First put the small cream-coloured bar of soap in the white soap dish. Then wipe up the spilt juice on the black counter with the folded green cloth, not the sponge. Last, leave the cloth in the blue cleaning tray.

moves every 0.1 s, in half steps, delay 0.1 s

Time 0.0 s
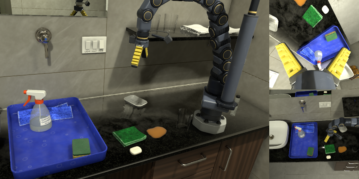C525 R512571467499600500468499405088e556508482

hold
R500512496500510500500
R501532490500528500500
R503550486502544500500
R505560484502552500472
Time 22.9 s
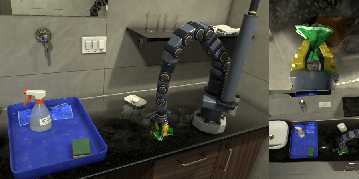C525 R548655480515599506446503584008e543557472

R488502561
R468504562
R455506545
R451508525
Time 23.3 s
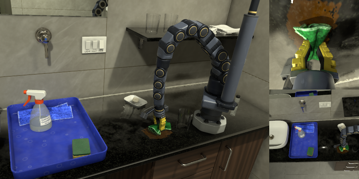C525 R543655491516599506446504584008e537557482

R467506510
R488506503
hold
hold
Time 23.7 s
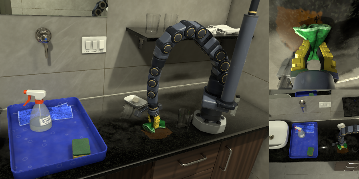C525 R539655493516599506446504584008e536558483

hold
hold
hold
R498506498
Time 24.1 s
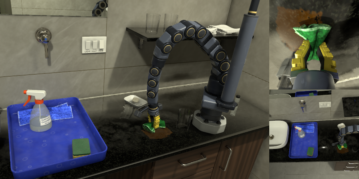C525 R539655493516599506446504584008e536558483

R482506493
R461508482
R467510454
R492510426
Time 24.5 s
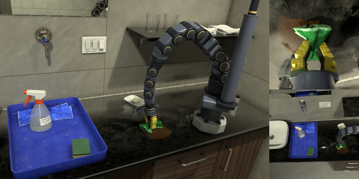C525 R533655488516599506446503584009e536559479

R529510420
R560508432
R576504465
R578502505
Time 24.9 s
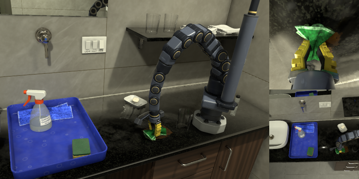C525 R543655476514599506446503584008e543558467

R554500541
R522500567
R486500575500500500500
R464502572
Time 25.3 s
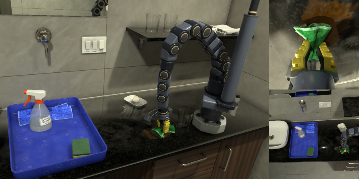C525 R548655488515599505446503584008e540557480

R444506543
R432508508
R442510467
R466512438
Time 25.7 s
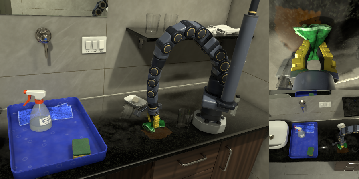C525 R536655491515599506446503584008e536558481

R501512420
R537510420
R565506444
R579504479
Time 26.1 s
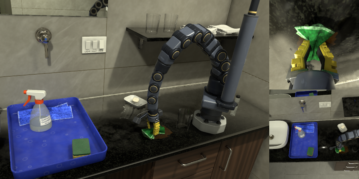C525 R541655477514599506446503584008e543558468

R567502516
R543500548
R512500569
R487502583
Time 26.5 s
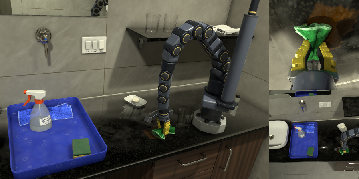C525 R549655485515599505446503584008e541557477

R460502568
R434504540
R430508500
R440512461
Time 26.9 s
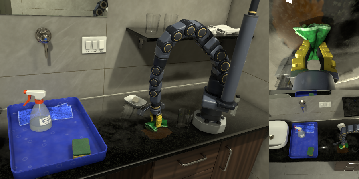C525 R538655494515599506446504584008e536558483

R472512432
R505510416
R542510425
R567506448
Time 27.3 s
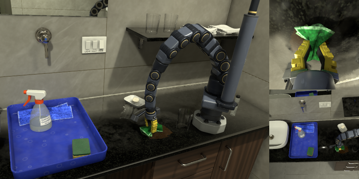C525 R537655480514599506446503584009e541559470

R577504485
R570502524
R541500556
R502500572
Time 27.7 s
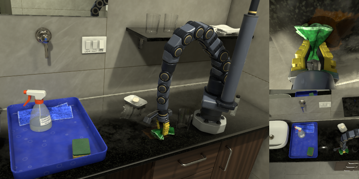C525 R549655483514599505446503584008e542557475

R468502572
R445504559
R433506526
R431510488
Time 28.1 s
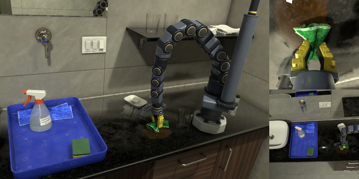C525 R540655495515599505446504584008e536558484

R449512451
R477512423
R517512415
R550508423
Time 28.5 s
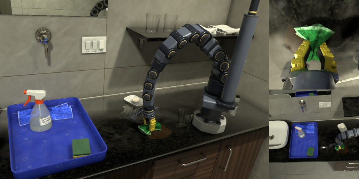C525 R534655482515599506446503584009e540560471

R571506454
R578504489
R564500528
R538500560
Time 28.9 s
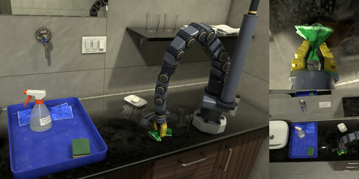C525 R548655479514599505446503584008e544557469

R500500572
R472502576
R447504553
R431506520
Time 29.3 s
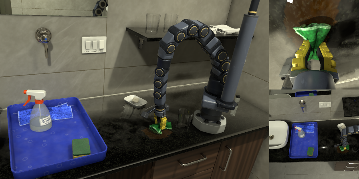C525 R543655493515599505446504584008e538557483

R437510480
R457512444
R489512422
R527510416
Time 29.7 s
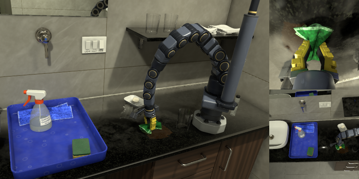C525 R534655485515599506446503584009e540560473

R556508433
R576504461
R574502504
R556500539
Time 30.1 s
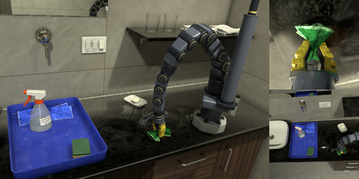C525 R546655477514599505446503584008e546558466

R528500566
R495500580
R462502572
R441506550
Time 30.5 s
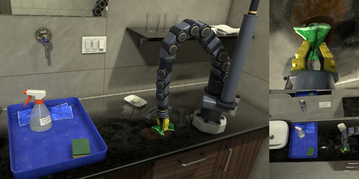C525 R546655492515599505446504584008e539557482

R435508514
R438510476
R463512442
R493512420
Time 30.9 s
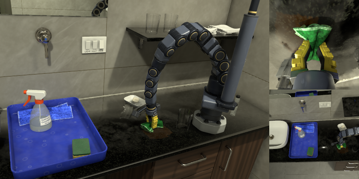C525 R534655489515599506446503584009e539560476

R531510422
R560508436
R575504474
R575502512
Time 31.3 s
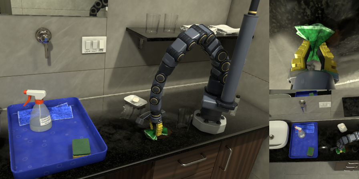C525 R544655477514599505446503584008e546559466

R555502521
R529502508
hold
hold
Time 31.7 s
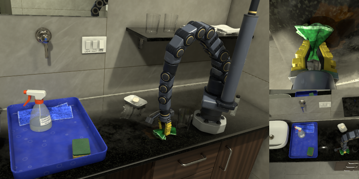C525 R550655480514599505446503584008e545557470

R504504502
R501504518
R498504542
R484504561
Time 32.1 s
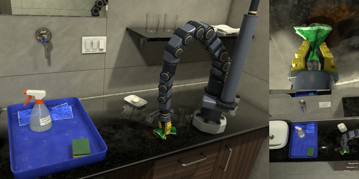C525 R550655484515599505446504584008e543557474

R466504566
R446506543
R433508512
R442510471
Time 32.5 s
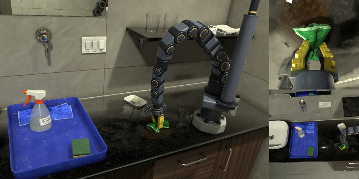C525 R540655493515599506446504584008e538559480

R462512440
R497512422500502500500
R533510420
R562508438
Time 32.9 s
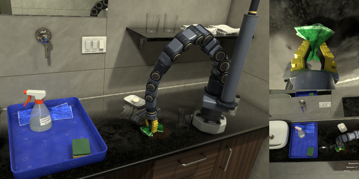C525 R538655480515599506446503584009e545560467

R578504469
R571502510
R549500543
R516500565
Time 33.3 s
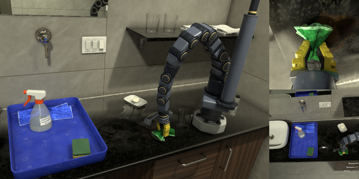C525 R550655480515599505447504585008e545558469

R491502581
R462502572
R441504550
R435508512
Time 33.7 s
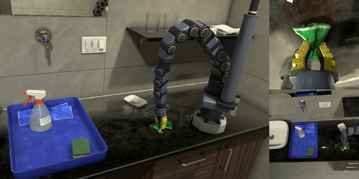C525 R543655494516599505447504584008e539558481

R440510473
R462512440
R493512418
R531510422
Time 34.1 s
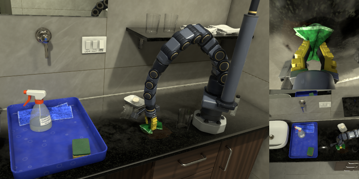C525 R535655485515599506446503584009e543561471

R558508436
R572504470
R575502508
R551500543
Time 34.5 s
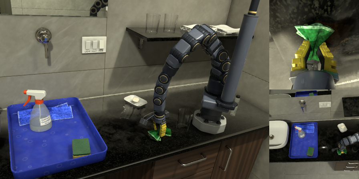C525 R548655478515599505447503585008e547559465

R516500565
R482502573
R462502568
R442504543
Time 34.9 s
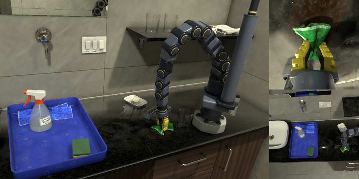C525 R546655492515599505447504585008e540558479

R430508510
R440510469
R462512436
R497512418
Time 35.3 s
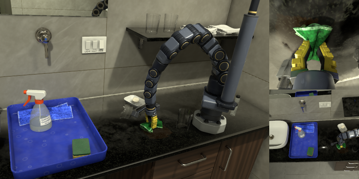C525 R534655488516599506446503584009e542561473

R531510416
R560508436
R576504465
R573502508
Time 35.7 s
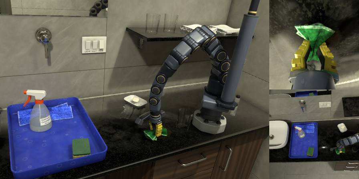C525 R544655476515599506446503584008e550560462

R556500541
R528500566
R497500578
R462502568
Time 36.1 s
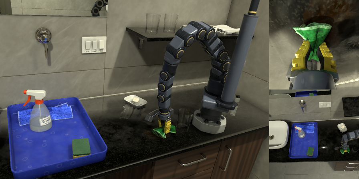C525 R549655488515599505447504584008e543558475

R436504542
R430508506
R440512469
R466512440
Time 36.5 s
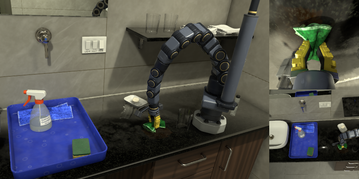C525 R536655491516599506446504584008e542561474

R497512420
R533510422
R564508436
R576504471
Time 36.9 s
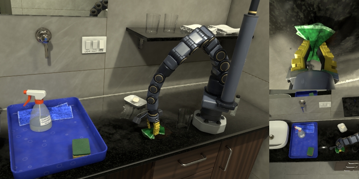C525 R541655476515599506446503584009e550561462

R577502510
R551500543
R514500567
R485500577
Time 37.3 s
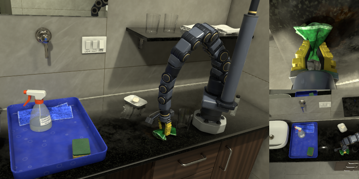C525 R550655484515599505447504584008e546559469

R468502574
R449506549
R433506512
R440510473
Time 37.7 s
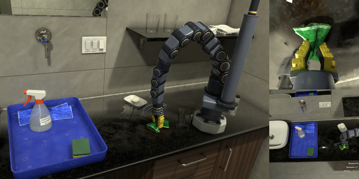C525 R540655494516599505446504584008e542560476

R462512440
R495512422
R531510420
R558508438
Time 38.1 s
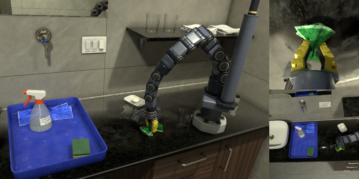C525 R538655481515599506446503584009e548562465

R574504470
R567502510
R547500541
R518500565
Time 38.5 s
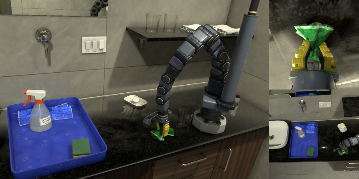C525 R549655481515599505446504584008e550559464

R493502581
R462502570
R439504546
R449506525
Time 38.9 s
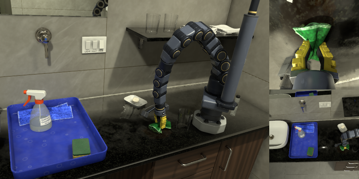C525 R542655495515599505446504584008e542560476

R479504509
R494504502
hold
hold
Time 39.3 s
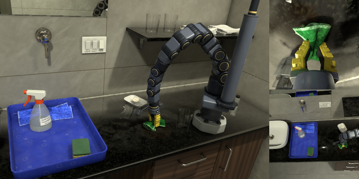C525 R540655496516599506446504584008e542561477

R484504493
R463506484500500502500
R459508458
R470510430
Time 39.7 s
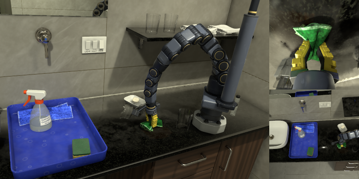C525 R534655492515599506446503584008e542562475

R505510416
R539510418
R565506442
R579504475
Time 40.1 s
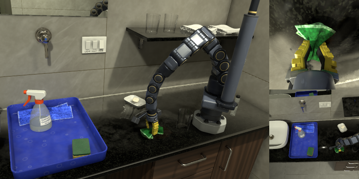C525 R539655477515599506446503584009e551562463

R571502516
R549500551
R514500573
R483500581
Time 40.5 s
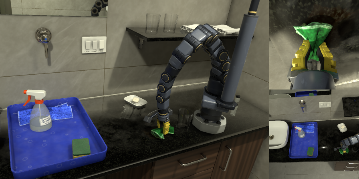C525 R548655486515599505446504584008e548560468

R454502563
R432506532
R433508492
R451510453
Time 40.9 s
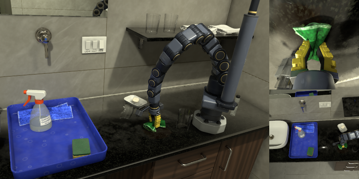C525 R537655493515599506446504584008e543562474

R482512427
R517510417
R550508429
R573506454
